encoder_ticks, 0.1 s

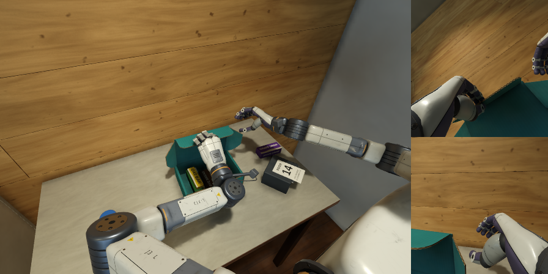R joints 39 46 -51 104 7 -28 90, 657 -132 213, 49 61 -62, 85 -17 50, 45, tips 15 17 124, 21 77 126, 4 77 125, -13 77 122, -28 79 109. L joints 64 32 -100 111 -46 -86 105, 600 55 237, 92 -5 -38, -38 2 -92, 0, tips 15 -40 124, 21 -55 125, 4 -55 125, -12 -55 121, -27 -59 109. Torso joints 754. Base. Camera 100 296 743, 68 -32 -66, -43 -90 0
2497,2567,1469,3231,2126,1734,3073,45,15,17,124,21,77,126,4,77,125,-13,77,122,-28,79,109,2772,2409,908,3311,1523,1073,3239,0,15,-40,124,21,-55,125,4,-55,125,-12,-55,121,-27,-59,109,754,0,0,2048

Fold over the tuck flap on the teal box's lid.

2498,2566,1468,3228,2128,1735,3073,45,15,17,124,21,76,125,4,77,125,-13,77,122,-28,80,109,2757,2404,902,3295,1504,1071,3253,5,15,-37,123,21,-59,125,4,-60,125,-12,-60,121,-27,-65,110,754,0,0,2048
